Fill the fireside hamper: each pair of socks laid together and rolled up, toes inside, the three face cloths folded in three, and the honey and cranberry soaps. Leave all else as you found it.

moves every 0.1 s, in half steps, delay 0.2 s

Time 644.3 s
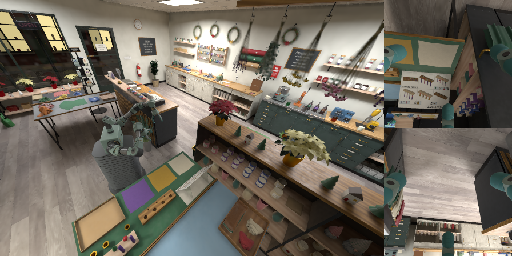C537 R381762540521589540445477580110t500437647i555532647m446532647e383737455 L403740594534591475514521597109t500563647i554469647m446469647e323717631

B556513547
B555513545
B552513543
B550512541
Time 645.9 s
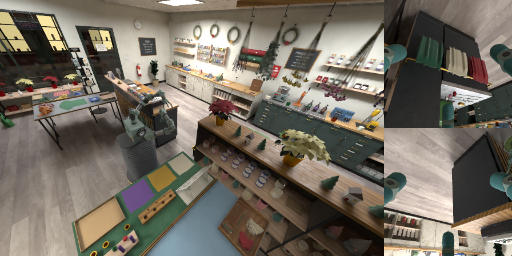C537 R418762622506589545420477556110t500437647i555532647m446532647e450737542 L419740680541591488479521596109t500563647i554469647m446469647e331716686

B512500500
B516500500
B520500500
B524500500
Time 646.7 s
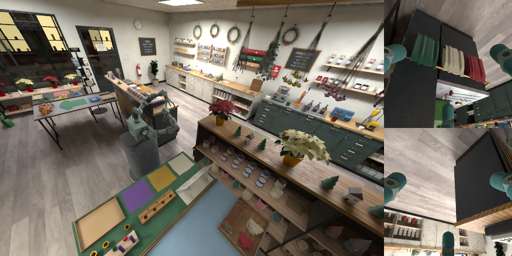C537 R427761630506589545420477556110t500437647i555532647m446532647e459737550 L428740688541591489479521596109t500563647i554469647m446469647e341717694

B540500500
B543500500
B545500500
B547500500
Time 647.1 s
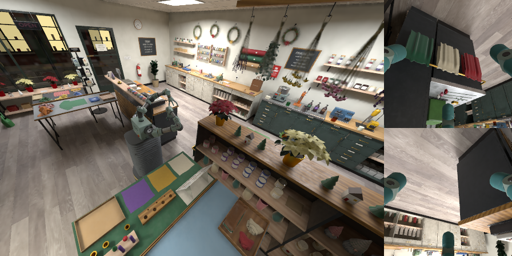C537 R438761640506589545420477556110t500437647i555532647m446532647e470737560 L439740698541591489479521596109t500563647i554469647m446469647e352717704

B550500500
B552500500
B554500500
B555500500
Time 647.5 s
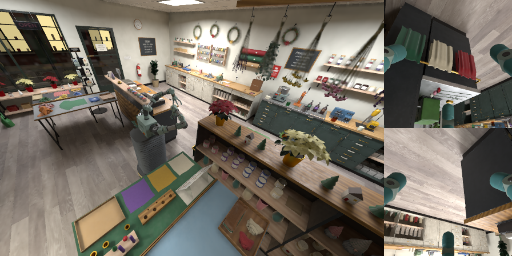C537 R452762653506589545420477556110t500437647i555532647m446532647e484737573 L454740711541591489479521596109t500563647i554469647m446469647e366717717

B557500500
B559500500
B560500500
B560500500
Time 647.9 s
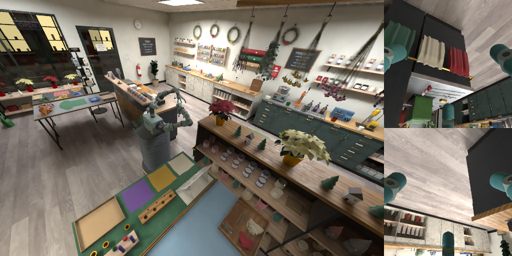C537 R469762668506589545420477556110t500437647i555532647m446532647e501737588 L470740726541591489479521596109t500563647i554469647m446469647e383717732

B561500500
B561500500
B561500500
B561500500
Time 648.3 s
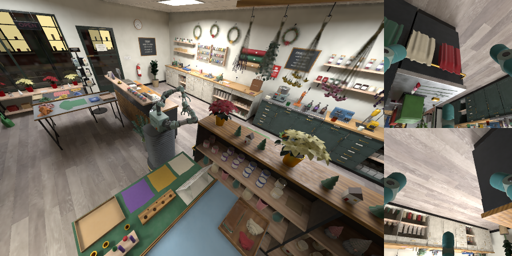C537 R485762683506589545420477556110t500437647i555532647m446532647e519737605 L487740740541591489479521596109t500563647i554469647m446469647e401717749

B561500500
B561500500
B560501500
B559501500
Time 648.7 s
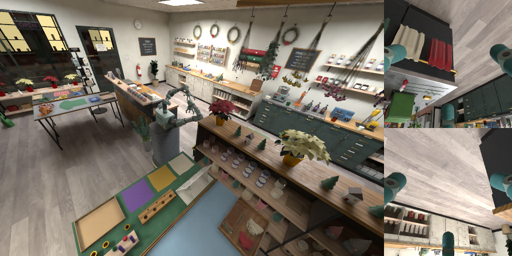C537 R506762702506589545420477556110t500437647i555532647m446532647e538737622 L507740759541591489479521596109t500563647i554469647m446469647e419717766

B557500500
B556500500
B554500500
B553500500
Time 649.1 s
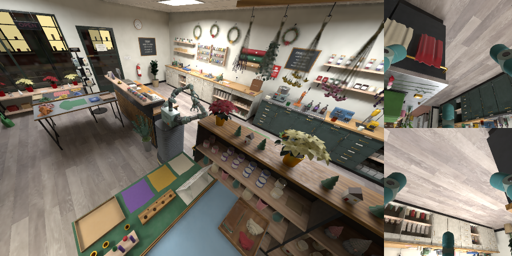C537 R524762718506589545420477556110t500437647i555532647m446532647e555737638 L525740776541591489479521596109t500563647i554469647m446469647e437717782

B550500500
B548500500
B546500500
B543500500
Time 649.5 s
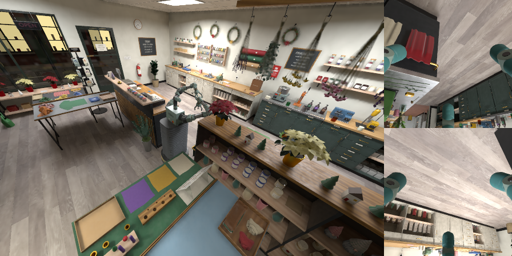C537 R540762733506589545420477556110t500437647i555532647m446532647e572737653 L541740790541591489479521596109t500563647i554469647m446469647e453717797

B540500500
B537500500
B535500500
B531500500
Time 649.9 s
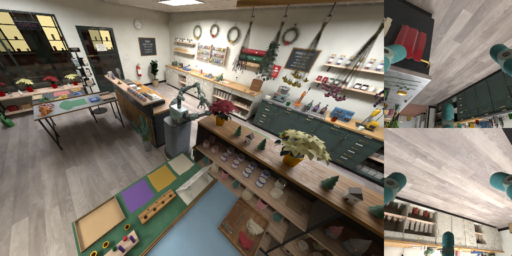C537 R554762745506589545420477556110t500437647i555532647m446532647e585737665 L555740803541591489479521596109t500563647i554469647m446469647e467717809

B528500500
B524500500
B521500500
B517500500
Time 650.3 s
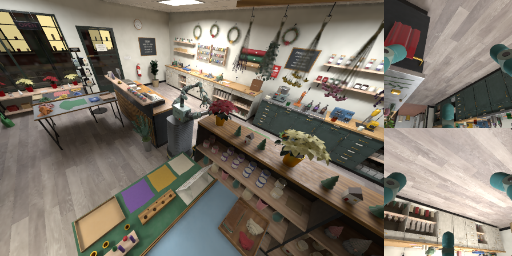C537 R563762754506589545420477556110t500437647i555532647m446532647e595737674 L565740811541591489479521596109t500563647i554469647m446469647e476717818

B513500500
B509500500
B506500500
hold
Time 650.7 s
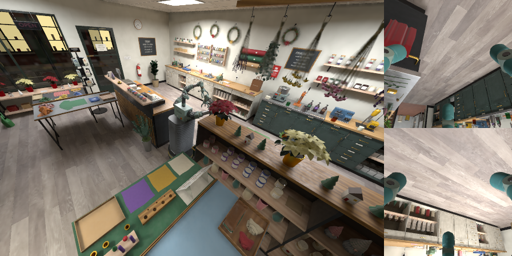C537 R569762759506589545420477556110t500437647i555532647m446532647e600737679 L570740816541591489479521596109t500563647i554469647m446469647e482717823

hold
hold
hold
B502500500
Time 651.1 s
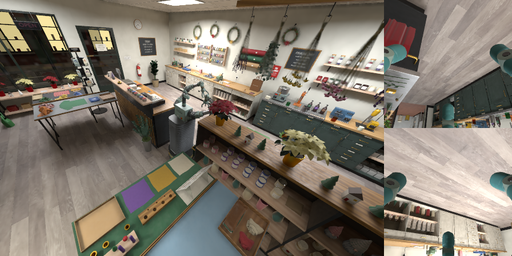C537 R570762759506589545420477556110t500437647i555532647m446532647e601737680 L571740817541591489479521596109t500563647i554469647m446469647e483717824

B506500500
B510501500
B513501499
B517501499
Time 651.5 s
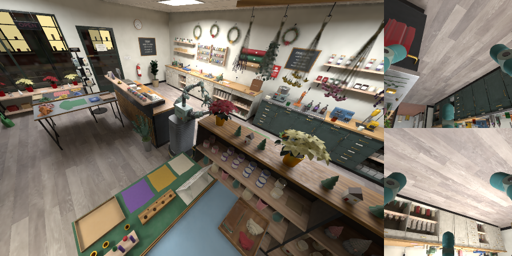C537 R570761760506589545420477556110t500437647i555532647m446532647e602737680 L571740817541591489480521596109t500563647i554469647m446469647e484717824

B521501499
B524502499
B527502499
B531503499
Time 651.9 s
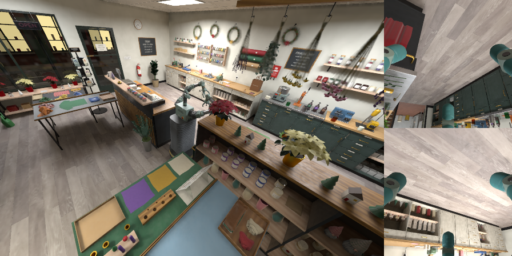C537 R575762765506589545420477556110t500437647i555532647m446532647e607737685 L576740822541591489480521596109t500563647i554469647m446469647e489717829

B534503499
B537503498
B540503498
B543503498
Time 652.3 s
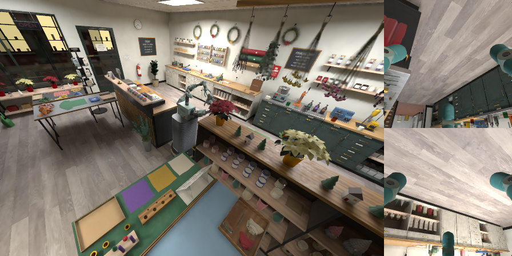C537 R583761773506589545420477556110t500437647i555532647m446532647e615737693 L585740831541591489480521596109t500563647i554469647m446469647e497717838

B546503499
B548503499
B550504498
B552504498
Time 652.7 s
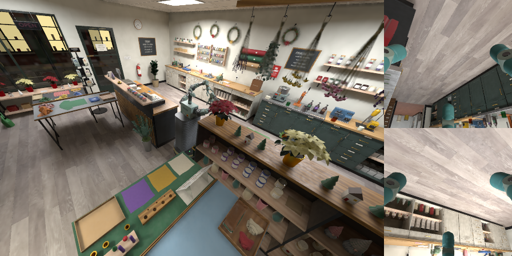C537 R596761785506589545421477557110t500437647i555532647m446532647e627737705 L598740843541591488480521596109t500563647i554469647m446469647e510717850

B555504498
B557504498
B558504497
B559504497
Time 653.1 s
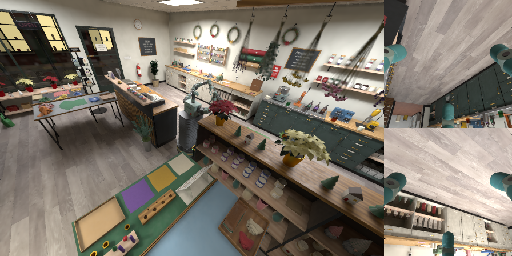C537 R611761800507589545421477557110t500437647i555532647m446532647e641737720 L613740858541591488481521596109t500563647i554469647m446469647e525717865

B559504498
B560505498
B561505498
B562504497
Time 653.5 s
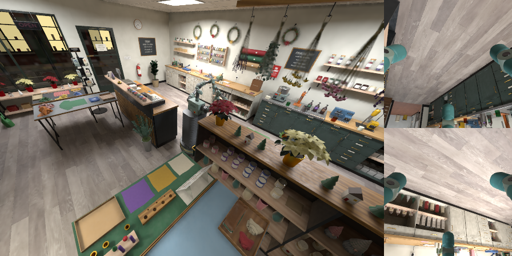C537 R629762816507589545422477558110t500437647i555532647m446532647e658737736 L631740874540591488482521596109t500563647i554469647m446469647e543717882

B562504498
B562504498
B561505498
B560504497
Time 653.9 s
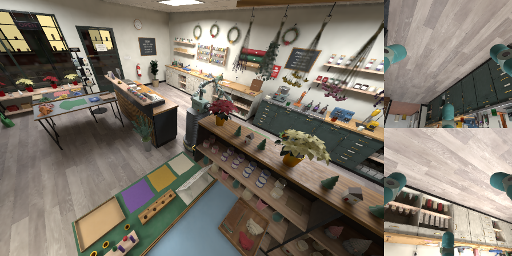C537 R644761832507589545422477558110t500437647i555532647m446532647e676737753 L647740889540591487482521596109t500563647i554469647m446469647e562717900

B559504497
B559504498
B557505498
B556504498
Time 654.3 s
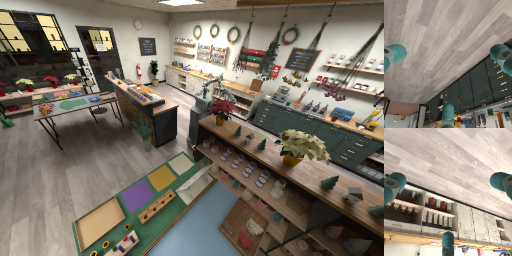C537 R665762850507589545422477559110t500437647i555532647m446532647e693737769 L668740908540591487483521596109t500563647i554469647m446469647e580717918

B554504498
B552504498
B550504498
B548503498
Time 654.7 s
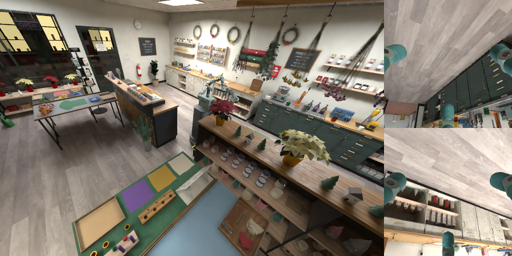C537 R680762864508589545423477559110t500437647i555532647m446532647e710737785 L683740922540591487483521596109t500563647i554469647m446469647e598717934

B545503498
B542503498
B539503499
B536503499
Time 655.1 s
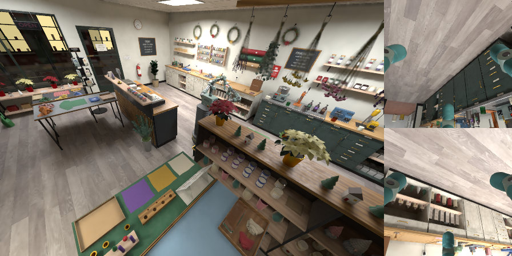C537 R694762878508589545423477559110t500437647i555532647m446532647e724737798 L698740936540591487484521596109t500563647i554469647m446469647e612717947

B533502499
B530502498
B527502499
B523502499
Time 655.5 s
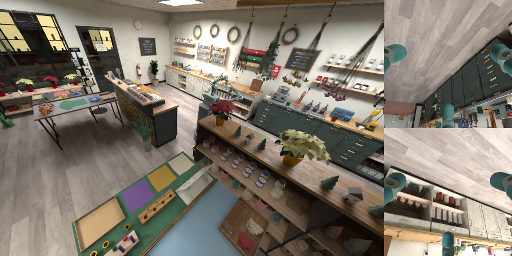C537 R707762889508589544423477560110t500437647i555532647m446532647e735737808 L711740947540591487484521596109t500563647i554469647m446469647e624717958

B519501499
B516501499
B512501500
B508501500
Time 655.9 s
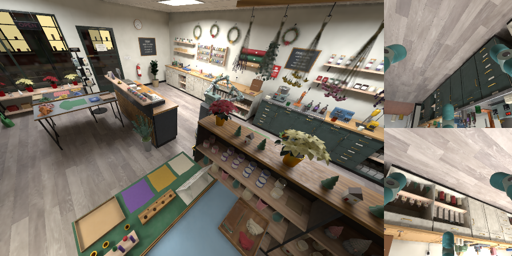C537 R714762895508589544423477560110t500437647i555532647m446532647e742737814 L719740953540591486485521597109t500563647i554469647m446469647e631717965

B504500500
B503500499
B504501496
B507502491
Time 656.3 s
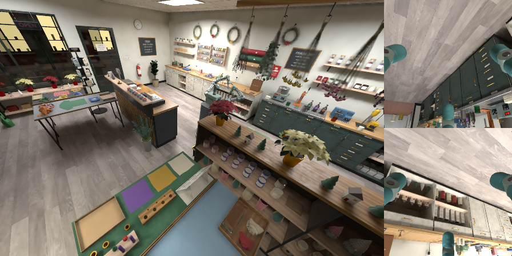C537 R717762898508589544423477560110t500437647i555532647m446532647e744737817 L722740956540591486485521597109t500563647i554469647m446469647e634717967

B511502486
B516503482
B521503477
B525504473
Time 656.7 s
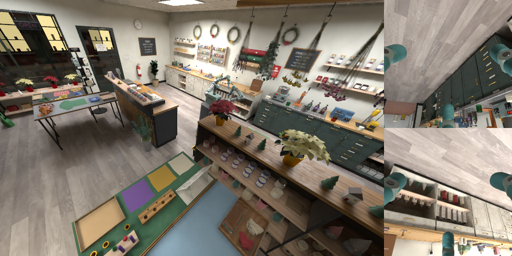C537 R719761898509589544425477562110t500437647i555532647m446532647e745737816 L725740955540591486487521597109t500563647i554469647m446469647e639717969

B528505468
B532505464
B535505460
B539506457
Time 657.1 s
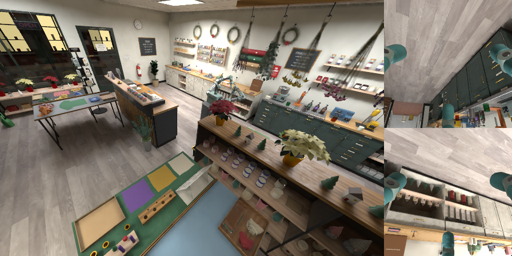C537 R729762898512589543430477567110t500437647i555532647m446532647e748737814 L740740954538591483494521598109t500563647i554469647m446469647e654717974

B542507453
B545507449
B548506446
B551507443
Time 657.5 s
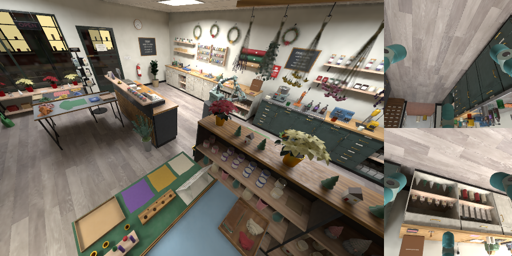C537 R744761895518589542438477575110t500437647i555532647m446532647e753737810 L761740950536591478506521598109t500563647i554469647m446469647e678717980

B553507440
B555507438
B557507436
B558508435
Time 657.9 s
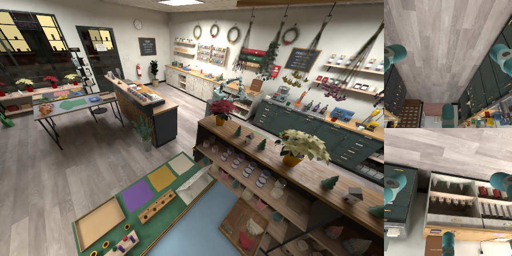C537 R763762889524589538451477584110t500437647i555532647m446532647e758737803 L789740940532591473522521595109t500563647i554469647m446469647e712717983

B559508433
B560508432
B561508431
B562508431
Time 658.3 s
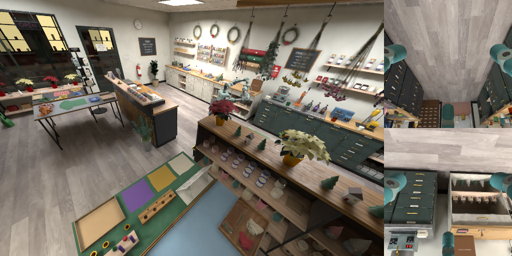C537 R784762878531589533468477592110t500437647i555532647m446532647e763737794 L818740924526591467539521590109t500563647i554469647m446469647e751717980

B562508431
B562508431
B561508431
B560507432
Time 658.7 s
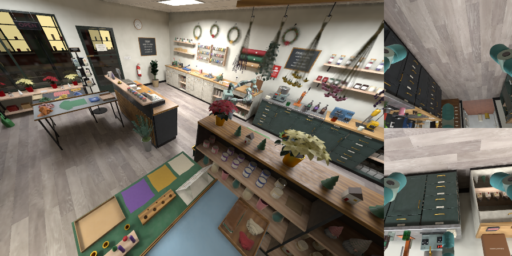C537 R800761864536589527484477596110t500437647i555532647m446532647e766737784 L843740904520591463554521582109t500563647i554469647m446469647e790717969

B559507434
B557507435
B556508437
B554507439
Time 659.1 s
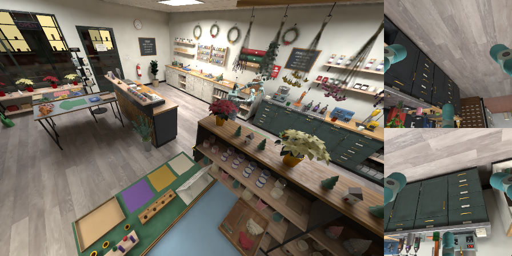C537 R818762843541589519505477597110t500437647i555532647m446532647e767737774 L868740873512591459570521568109t500563647i554469647m446469647e827717951

B552507442
B549507444
B547507447
B544506451
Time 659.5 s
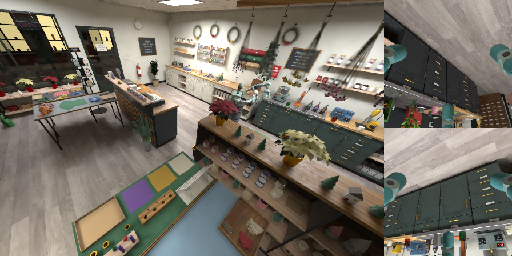C537 R829762824544589511522477595110t500437647i555532647m446532647e766737765 L883740844504591458581521554109t500563647i554469647m446469647e856717928

B540506455
B537506458
B534505462
B530505466
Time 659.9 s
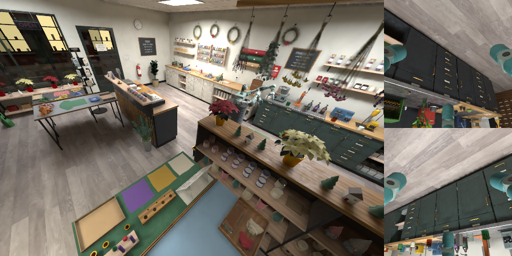C537 R835762807545589505535477591110t500437647i555532647m446532647e764737758 L891740819498591458588521542109t500563647i554469647m446469647e876717907

B526504470
B522504474
B518503479
B514503484
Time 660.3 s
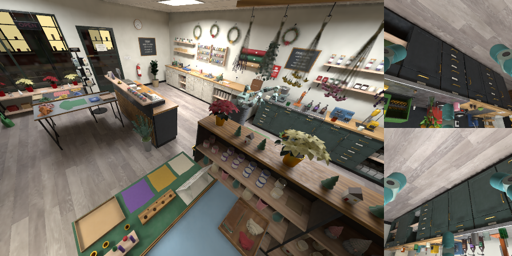C537 R837762795545589500544477587110t500437647i555532647m446532647e762737753 L895740801494591458592521533109t500563647i554469647m446469647e889717890

B510502489
B506501494
hold
hold
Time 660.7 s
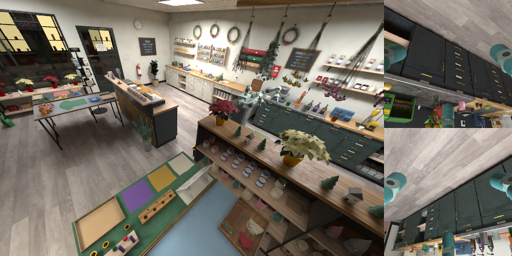C537 R838762789545589498548477584110t500437647i555532647m446532647e761737751 L896740793492591459593521529109t500563647i554469647m446469647e894717881

hold
hold
hold
hold
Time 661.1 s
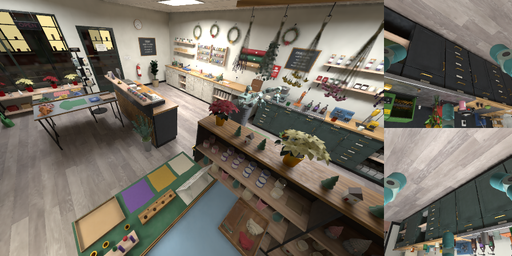C537 R838761788545589498549477584110t500437647i555532647m446532647e761737750 L895740792492591458594521528109t500563647i554469647m446469647e895717880

B502500497
B505501492
B510503485
B515504478
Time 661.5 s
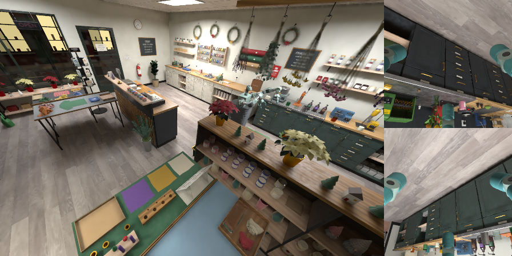C537 R838762788545589498549477584110t500437647i555532647m446532647e761737750 L896740792492591459594521528109t500563647i554469647m446469647e895717880

B521504471
B525505464
B529506457
B533507451
